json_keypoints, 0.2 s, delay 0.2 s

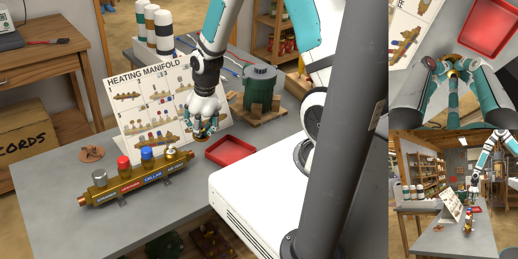R 516 3 145, 16 0 -99, -95 27 -15, 18, tips 0 -16 145, 16 -5 146, 10 14 147, -10 15 146, -15 -5 147. Base. Camera -226 469 783, 70 -41 -59, -53 -85 -4
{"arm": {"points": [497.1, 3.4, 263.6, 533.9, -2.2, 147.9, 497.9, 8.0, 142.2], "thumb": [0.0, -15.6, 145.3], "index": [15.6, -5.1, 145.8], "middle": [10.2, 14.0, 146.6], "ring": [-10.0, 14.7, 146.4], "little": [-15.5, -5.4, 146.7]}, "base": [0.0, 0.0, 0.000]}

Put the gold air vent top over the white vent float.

{"arm": {"points": [527.9, 90.7, 284.2, 542.7, 90.0, 164.6, 519.6, 91.7, 164.0], "thumb": [0.0, -1.6, 136.6], "index": [-5.3, 3.4, 131.9], "middle": [-4.7, -6.2, 131.5], "ring": [3.5, -5.5, 131.8], "little": [7.7, 5.3, 130.7]}, "base": [0.0, -0.1, 0.000]}
